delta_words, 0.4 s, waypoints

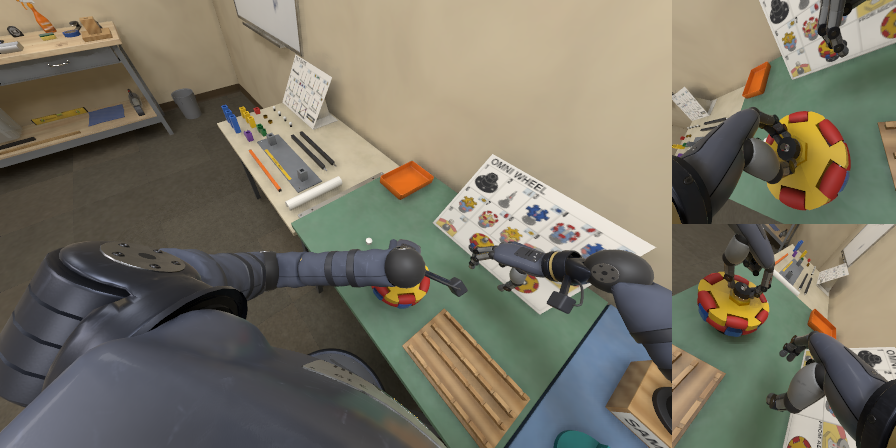R 389 541 229, 0 100 0, -57 0 82, 62, tips 15 8 124, 24 85 125, 6 85 125, -10 40 66, -21 40 60. L 183 571 258, 0 100 -1, -44 -1 -90, 30, tips 15 -25 124, 24 -71 125, 6 -70 124, -9 -41 57, -22 -41 52. Base. Camera 1520, 0 81 58, 100 0 0

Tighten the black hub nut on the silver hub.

R right 0 open 1t500500500i500500500m500501500l501500499 L right 1 up 1 away 1 cw 17 close 15t502490498i499505499m499504499r499498499l500500500 B500500500
